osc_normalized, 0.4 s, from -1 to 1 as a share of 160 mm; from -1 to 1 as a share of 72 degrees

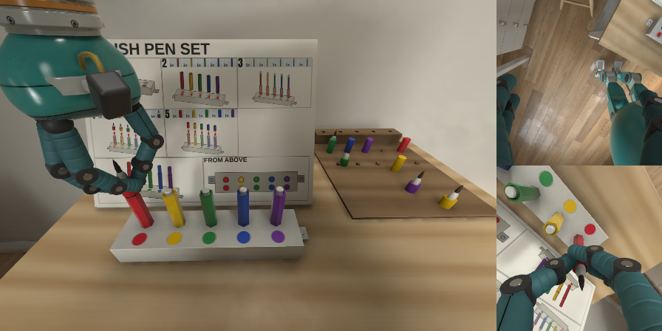R 402 32 130, 2 4 -100, -48 88 3, 0, tips 0 -11 145, 12 -4 143, -12 15 146. L 313 358 418, 0 -1 -100, 1 -100 1, 126, tips 0 75 145, 12 -74 147, -12 -74 147. Base. Head -24 37. Camera 188 -36 277, 73 -33 -60, -41 -91 0

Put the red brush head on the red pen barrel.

[-0.008, 0.052, -0.001, -0.006, 0.000, -0.653, 1.00, 0.000, 0.000, 0.000, 0.000, 0.000, 0.000, 0.000, 0.000, 0.000, 0.000, 0.000, 0.000, 0.000, 0.000, 0.000, -1.00, 0.000, 0.000, 0.000, 0.000, 0.000, 0.000, 0.000, 0.000, 0.000, 0.000, 0.000, 0.000, 0.000, 0.000]
